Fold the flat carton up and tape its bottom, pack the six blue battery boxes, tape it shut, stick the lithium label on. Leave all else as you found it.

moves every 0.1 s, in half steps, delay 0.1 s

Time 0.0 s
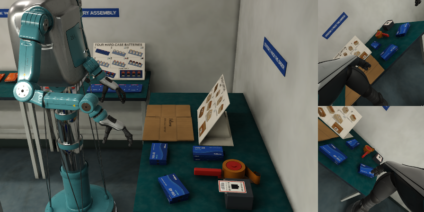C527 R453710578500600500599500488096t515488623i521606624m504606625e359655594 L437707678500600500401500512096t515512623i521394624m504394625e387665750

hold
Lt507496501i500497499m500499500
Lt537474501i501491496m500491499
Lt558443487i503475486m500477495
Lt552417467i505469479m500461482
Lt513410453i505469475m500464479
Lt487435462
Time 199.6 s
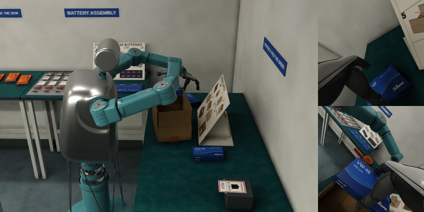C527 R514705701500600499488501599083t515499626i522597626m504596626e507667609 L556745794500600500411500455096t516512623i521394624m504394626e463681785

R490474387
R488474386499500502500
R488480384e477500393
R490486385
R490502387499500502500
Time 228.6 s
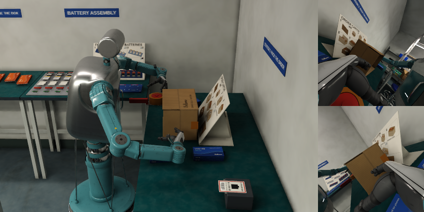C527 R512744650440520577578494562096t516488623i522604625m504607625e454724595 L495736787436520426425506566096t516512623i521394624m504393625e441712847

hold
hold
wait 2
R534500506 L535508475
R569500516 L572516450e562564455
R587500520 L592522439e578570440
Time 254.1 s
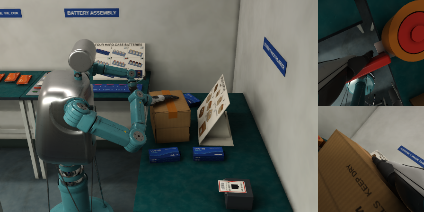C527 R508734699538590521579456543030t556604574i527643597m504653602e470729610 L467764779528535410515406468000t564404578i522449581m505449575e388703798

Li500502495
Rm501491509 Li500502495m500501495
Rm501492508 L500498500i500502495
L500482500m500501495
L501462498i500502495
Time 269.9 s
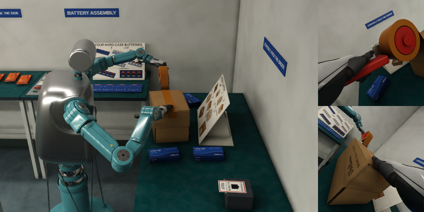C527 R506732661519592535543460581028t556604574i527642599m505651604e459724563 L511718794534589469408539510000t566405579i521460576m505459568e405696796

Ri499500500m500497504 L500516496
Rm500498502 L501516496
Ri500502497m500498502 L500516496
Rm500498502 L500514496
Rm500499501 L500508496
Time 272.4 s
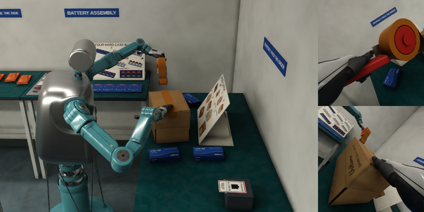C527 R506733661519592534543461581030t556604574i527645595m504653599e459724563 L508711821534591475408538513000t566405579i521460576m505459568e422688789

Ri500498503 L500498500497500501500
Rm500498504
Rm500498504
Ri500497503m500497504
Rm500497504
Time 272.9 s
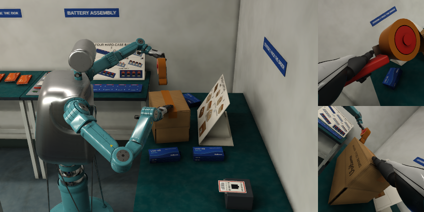C527 R506733661519592535543461581030t556604574i527644596m504654600e458724563 L508711822533591476408537513000t566405579i521460576m505459568e423687789

R500504500m500497505 L499498497
Rm500496506 L497498497
Rm500496505 L497498497
Rm500497504
Ri499498503
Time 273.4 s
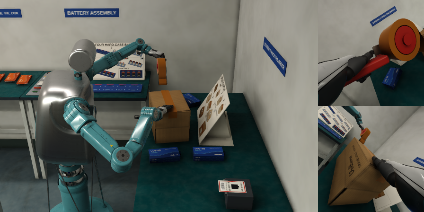C527 R506733661519592535543460581030t556604574i527643597m504653602e458724563 L508711821533591476408537513000t566405579i521460576m505459568e422688789

hold
R498504499 L499498497
R496480488489498507500i500499501m500498502 L488506487481492510500
R494448470479494511500i500499501m500498502 L473518475461482524500
R503434454472488513500m500498502 L462526466449476532500
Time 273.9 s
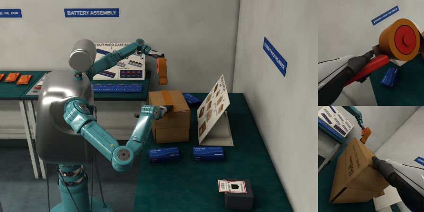C527 R505728658515595529543468584028t556604574i526643598m504652604e461719563 L506713818528590467405531503000t566405579i521460576m505459568e418691792

R513440443470484512500i500501499m500501499 L459526463447474533500e445512522
R522450438472480513500m500501498 L460526464446474535500
R522454436472478511500 L460526464448472536500
R522456436472478511500m500501499 L462528464451470539500
R522456438472478511500 L460528464453470540500
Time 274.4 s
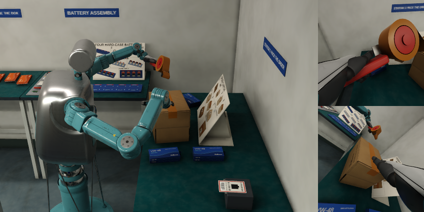C527 R509715641502600505529495596029t556604574i526644597m504653602e468704565 L495720807513575435404493473000t565404579i521460576m505459568e405693796

R516468457480484507500 L462526464455470541500
R507484481 L462526464458470542500
L462526464462468543500
L460528464464468544500
L462526464466466545500
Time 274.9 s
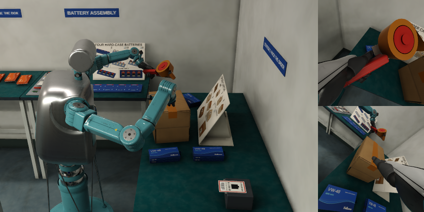C527 R511710635499600496522504598030t556604574i526644597m504653602e470699567 L485727797510552415427446459000t564404579i522460576m505459568e395694798

L462526464468466545500
L462524464471466547500
L462524464473466548500
L462524464477464549500
L462522464480464548500
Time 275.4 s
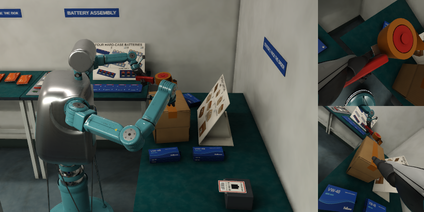C527 R511710635499600496522504597030t556604574i526644597m504653602e470699567 L475734787519535408475412461000t564403579i522460576m505459569e389693799

L463522467483464549500
L465524468486466548500
L475538476492476533500
L488554487495490513500
L497564497
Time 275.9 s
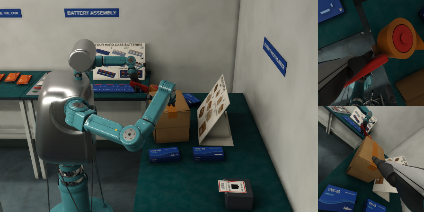C527 R511710635499600496522504597030t556604574i526644597m504653602e470699567 L468743780530533410516406471000t564403578i522460576m505459569e387693799

L500568500
L500562500503500497500
L498558499
L500552500
L501548498i501499492
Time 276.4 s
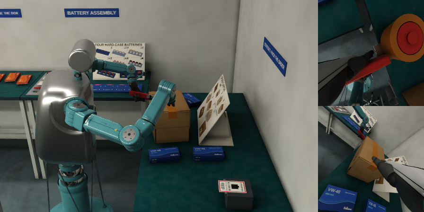C527 R511710635499600496522504597030t556604574i526644597m504653602e470699567 L468757780530532410514405471000t565404579i522461575m505459569e388696799

L500534500
hold
Li501498492
hold
L501502503
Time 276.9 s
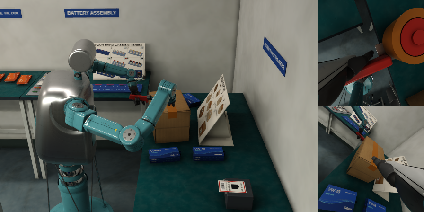C527 R511710635499600496522504597030t556604574i526644597m504653602e470699567 L468763780530533410513406470000t565404579i521462574m505459569e389698798

L500500500496500500500i501498492
hold
L501500503
hold
L501502503503498503500i501500494m500499494
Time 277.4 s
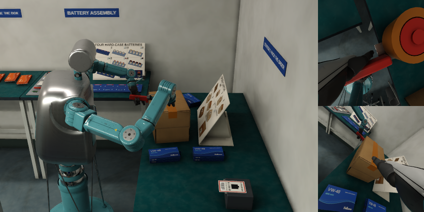C527 R511710635499600496522504597030t556604574i526644597m504653602e470699567 L468762779530531410511405471000t565404579i521462574m505459569e389698798

L501504503504498506500i500495504m500497506
L501504503503498508500i501479521m500482531
L501504503i502461528m500465538
Li502464523m500463533
L500500500501500503500i501473511m500469516
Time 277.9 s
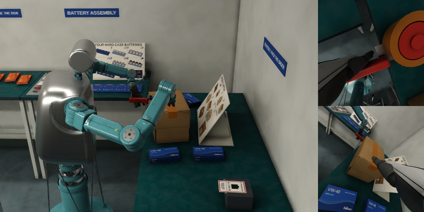C527 R511710635499600496522504597030t556604574i526644597m504653602e470699567 L468763780530534411515406469000t564404580i523431602m505430606e390698798

L500500500501500503500m500483506
Li500496501m500493501
L499504502499500502500m500499500
L500514506
L500524517m500501500
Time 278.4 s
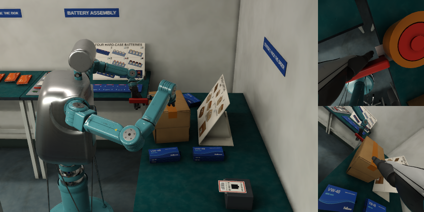C527 R511710635499600496522504597030t556604574i526644597m504653602e470699567 L468765781529534411516406469000t564404580i523420605m505415611e391699798

L499520547
L500504573
L500476568
L501450548
L502426529
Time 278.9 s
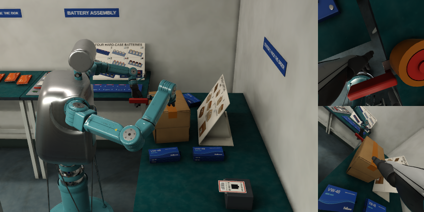C527 R511710635499600496522504597030t556604574i526644597m504653602e470699567 L468762795529534411516406469000t564404580i523420605m505416611e395701798

L501412515
L500410511
L499420508
L500448504
L499474502
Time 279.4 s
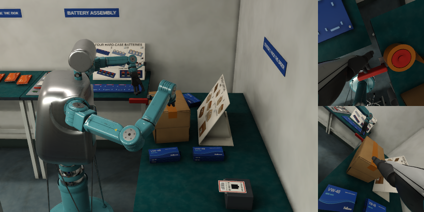C527 R511710635499600496522504597030t556604574i526644597m504653602e470699567 L468742798530535411516406469000t564404580i523420605m505416611e393695798

L500492500
hold
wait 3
L502500501
hold
hold
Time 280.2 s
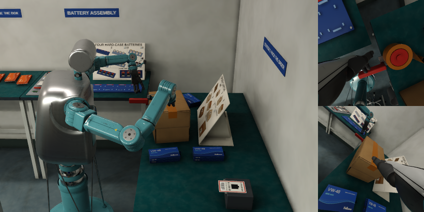C527 R511710635499600496522504597030t556604574i526644597m504653602e470699567 L468741798529534411516406469000t564404580i523420605m505416611e393695798

hold
Lt502502501i500499502
Lt511522514i499494511m500497503
Lt506553533i499485519m500492508
Lt479581542i498477515m499487511
Lt444588531i499485509m499482511
Lt446561514
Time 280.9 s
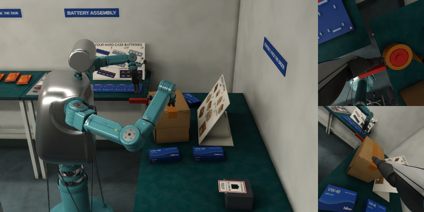C527 R511710635499600496522504597030t556604574i526644597m504653602e470699567 L468741798529534411516406469047t564464618i522399624m504405621e393695798

Lt467532501i500498501
Lt491514497
Lt494506498m500499500
Rt503498501i500498502
Rt518481511i498490510m500493506
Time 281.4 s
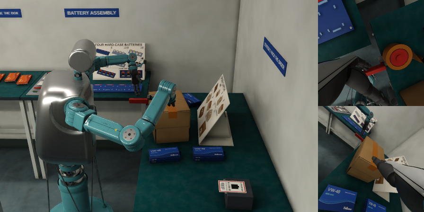C527 R511710635499600496522504597030t556604574i526644597m504653602e470699567 L468741798529534411516406469096t518512623i521396625m504394626e393695798

Rt521452530i497481518m500483514
Rt501424544i496473521m500469519
Rt458408541i496473517m500461517
Rt445425524i497480511m500470510
Rt456455506m500483504
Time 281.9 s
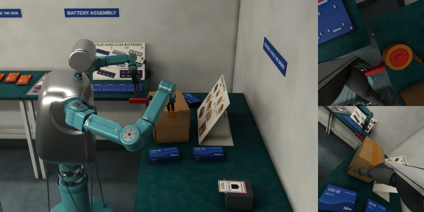C527 R511710635499600496522504597079t553520624i522612622m504617623e470699567 L468741798529534411516406469096t515512623i521396625m504394626e393695798

Rt479478497i500497501
Rt488491497
hold
hold
Rt498500500
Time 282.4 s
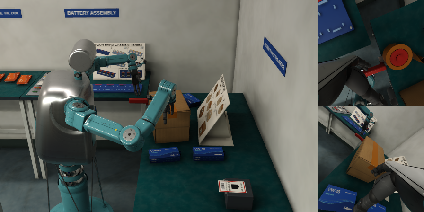C527 R511710635499600496522504597096t516488623i521606624m504607625e470699567 L468741798529534411516406469096t515512623i521396625m504394626e393695798

hold
hold
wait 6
R499518502512488490500 L507496498500520483500
R501536503527478480500 L514490497502542467500
R502546501535474475500 L517486496502550460500
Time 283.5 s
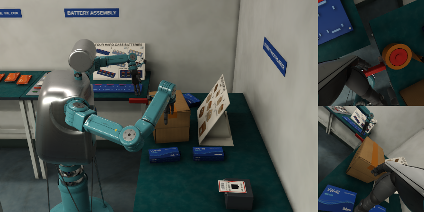C527 R511713636504600502517497599096t515488623i521606624m504607626e468704564 L469740798523532408505405468096t515512623i521396625m504394626e396696798

R504544501535472475500 L515486495502550460500
R503544503535472475500 L515486495501550458500
R504546501535474475500 L517486494501550458500e536500490
R504548501535474475500 L518486492504548456500e535500492
R504544501533474476500 L516484491504548456500
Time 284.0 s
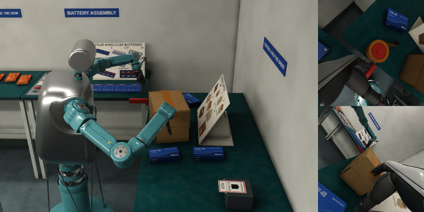C527 R513724637521591537488465593096t515488623i521606624m504607626e457719558 L472736796492531405457413475096t515512623i521396625m504394626e405697796

R503528503521484484500 L514486490504546456500
L515486489504546455500
R500500500 L514488486505546453500
L512488485505544453500
L513490483505542453500
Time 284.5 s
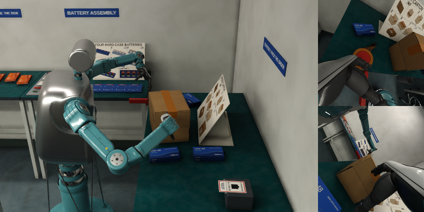C527 R513729638525583550476455586096t515488623i521606624m504607626e455724559 L475733794471542414422437496096t515512623i521396625m504394626e411699794

L513492483506542451500
L512492481507542449500
L510492480507540449500
L508494479508540450500
L507496481508538450500
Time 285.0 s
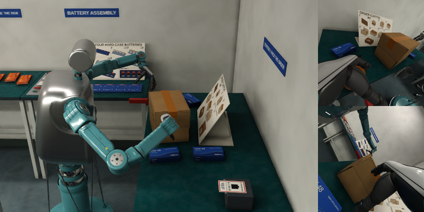C527 R513729638525583550476455586096t515488623i521606624m504607626e455724559 L477732790464562430407477527096t515512623i521396625m504394626e413700793

L505498481508538450500e490502503
L503498480507536447500
L503500480507536447500
R500500500 L503502480510534446500
L503502480510532446500
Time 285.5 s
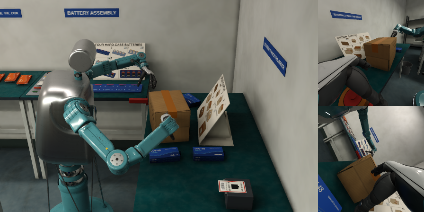C527 R513729638525583550476455586096t515488623i521606624m504607626e455724559 L479732785478581446420516557096t515512623i521396625m504394626e411702793

L501502481510532446500
L501502481511532444500
L501502481511530444500
L499502480511528444500
L500504483511528442500e473506505
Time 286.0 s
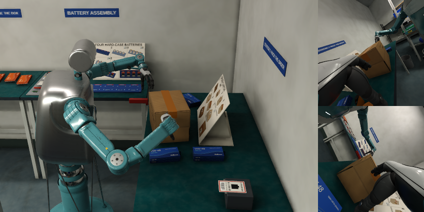C527 R513729638525583550476455586096t515488623i521606624m504607626e455724559 L481733780511590458459543581096t515512623i521396625m504394626e404706795

L501506481511528442500e473502505
L500506483510524446500
L500504489506516466500
hold
hold
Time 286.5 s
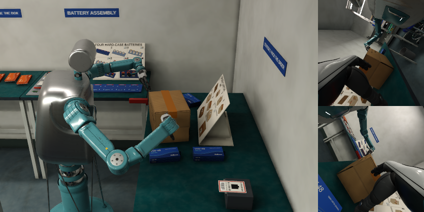C527 R513729638525583550476455586096t515488623i521606624m504607626e455724559 L482733776540583460495545589096t515512623i521396625m504394626e399706796

L500502500500500500500
hold
L500500500
hold
B505505496
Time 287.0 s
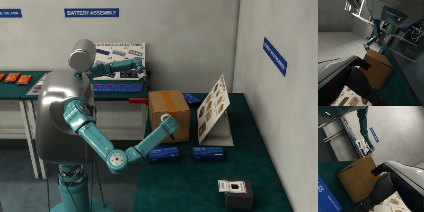C527 R513729638525583550476456586096t515488623i521606624m504607626e455724559 L482734776540582460495545589096t515512623i521396625m504394626e399706796

B514513489
B521520484
B520520484
B512511491
hold
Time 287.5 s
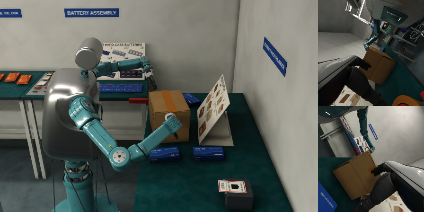C527 R520729642527583548480456587096t515488623i521606624m504607626e457724564 L495734781538582458499546589096t515512623i521396625m504394626e412706804

hold
hold
hold
hold
hold
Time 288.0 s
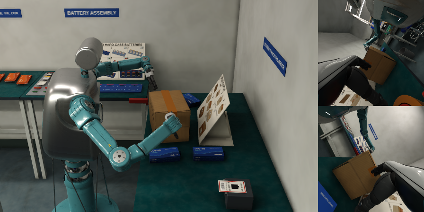C527 R519729641527583549480456587096t515488623i521606624m504607626e457724564 L494734780538583459499545589096t515512623i521396625m504394626e412706803

hold
hold
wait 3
R506534507 L506508462
R510570514 L517516423
R511588517501498498500 L529528413
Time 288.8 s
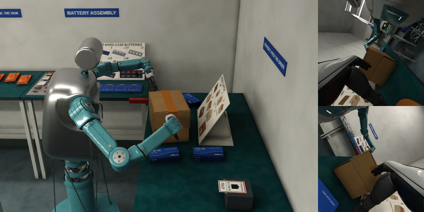C527 R520736642527583549480456587096t515488623i521606624m504607626e456727566 L496735772538583459499545589096t515513623i521396625m504394626e412708803

R511580517 L538538422
R507550511 L548548441
R503518503 L550550459501500498500
L536536477
R500500500 L517518489
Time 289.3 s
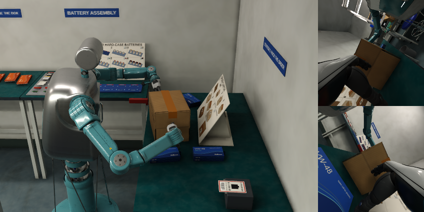C527 R522747644527583549479455587096t515488623i521606624m504607626e455731569 L507746758538583459499545589096t515513623i521396625m504394626e421716797

hold
L502500501
hold
L500500500
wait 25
R498500516 L503500480e499496502
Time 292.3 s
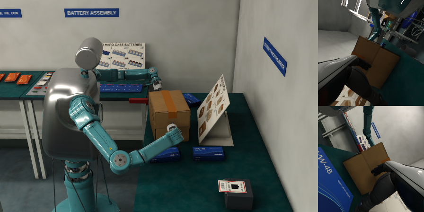C527 R522747644527583549479455587096t515488623i521606624m504607626e455731569 L507747758539583459499545589096t515513623i521396625m504394626e422717797

R496500533 L503500463
R495500535 L504500461
R496498526 L502500471
R496498516 L502500484
R498502510502500501500 Li500495498
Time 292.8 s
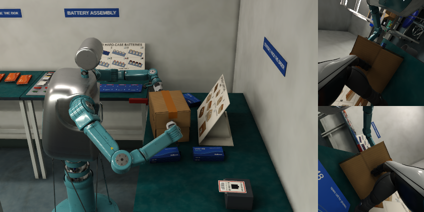C527 R521746651528583549479455587096t515488623i521602625m504603626e457733571 L508746751539583459499545589096t515513623i521399626m504397626e422717797

Ri500505499m500504499
Ri500506498 L501504492i500492497m501495499
Ri500507498m500505499 Li500491497m501494499
Ri501508497m500506499 Li500489496
Ri501509497 L501502492i500489496m501493498
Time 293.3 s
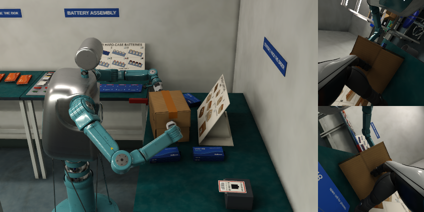C527 R521746651527582550479454586096t515488623i521601626m504603626e457733572 L508746751539582459499545589096t515513623i521399626m504397626e422717796

R498490506499500504500i501510496m500507498 L501490492500500504500i500488495m501493498
R497476507498500510500i501510496m499508498 L502476490498500510500i500488495m501493498
R497466507500500517500i501511495 L500468489494500515500i500487495m501493499
R496468509502498522500i501512495m499508499 L500468489492502521500i500487495m501493499
R496474509503498531500i501513495m499509499 L499474491489502528500i500486494
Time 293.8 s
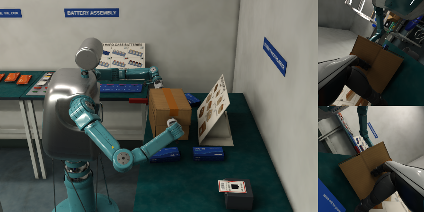C527 R521741650518584551484452586096t515488623i521601626m504604625e460730572 L508741751530584456494548587096t515512623i521397625m504394625e425715796

R496478511505498538500i501514494e524480516 L500478489486502536500
R493480512505500549500m499509498 L498480489482500547500i500486494
R492482514506502558500i502514494 L498480489481500555500
R490486515506502564500m500508498 L498486489479498561500
R490486515505504566500i502514494 L497488486478496562500i501486494
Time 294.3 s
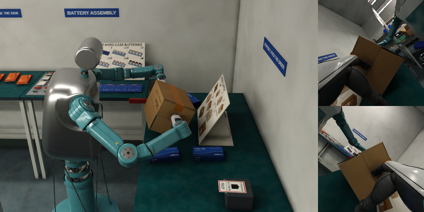C527 R518736651481581556509445583096t515488623i520604625m504607625e465726577 L506736751495581441471555578096t515512623i521396625m504393625e435713791

R488490515504504563500m500507499 L495490485481494561500e531494482
R487494517503504559500i503513494 L495492485482494558500i501485493e523496485
R487496517500506556500 L495494485486496554500m500496499e518500486
R487496517498506555500m500505499 L495496485488496553500i502485493
R487494517498506555500 L496494483489496551500
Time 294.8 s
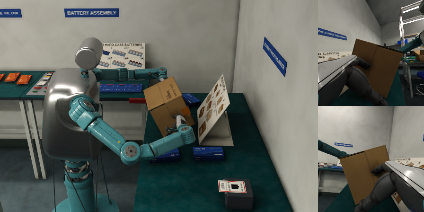C527 R515733652447558562543455579096t515488623i521608623m504608625e467727579 L503732750463558427440544566096t515512623i520394624m505391625e440713788

R487494517496504554500i503510495 L496494483491494552500m500498500
R489492517496504554500m500504500 L496494483490494554500
R489490517496506554500i503509496e500498496 L495492485490494554500i503488494m500499500e498516495
R488490519494508555500 L494490483491494557500i504489495m499500500e493520497
R487486518493508557500i504508497 L494486483492492559500e485522501
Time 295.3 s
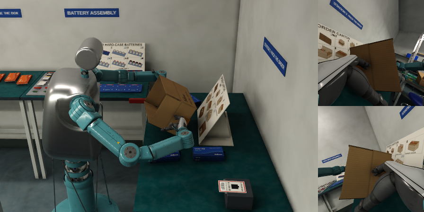C527 R514729653432528568566484573096t515488623i521609623m505607625e465728577 L502729750450528418418516555096t515513623i520391623m504391625e438716787

R488484519494510560500i504506497m499504499 L496484481492492559500i504492496m499501500e479516505
R490482522494510562500i504505498 L496484481494490560500i503494497m500502500e479514509
R492482521492510561500i504504498m499503499 L499482480496492562500i503497499
R492480521490510560500i503503499m499503500 L501480481496492561500i503499500
R495480519489510558500i504501499m499502500 L503480482497492559500i503502501
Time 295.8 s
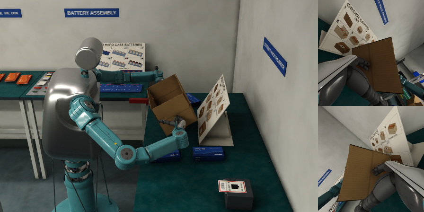C527 R513723655437496578574528561096t515488623i521610622m504608625e461726570 L502723748457496410414472542096t515513623i522384620m504393625e431718791

R499480521488508555500i503501500 L503482482500492558500i502505502
R502484522486510554500i503500500 L506486483502492556500i501507503
R504490523483512556500 L509492482504492557500i501508503
R507498522482510553500i502498500m500502500 L512498481505492555500i500508503
R509502523483508549500i502497501 L513504483506492552500i500508503
